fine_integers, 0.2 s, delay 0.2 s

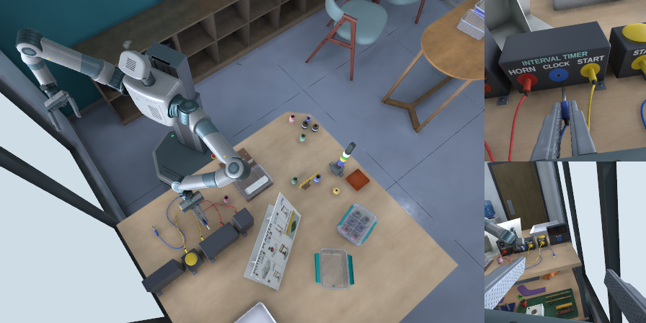R 411 -330 309, 50 84 -21, 78 -54 -33, 128. L 493 547 61, 32 67 -67, 90 -43 0, 13. Base. Camera 739 950 1786, -35 -21 -91, -48 88 -2
41093,-33014,30900,-18484,-6722,-12299,12800,49330,54728,6113,-21392,-13466,-9544,1257,0,0,0

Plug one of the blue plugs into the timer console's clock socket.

41076,-32982,30916,-18484,-6721,-12296,12800,50181,58002,5630,-21358,-13632,-9511,0,0,7,-1
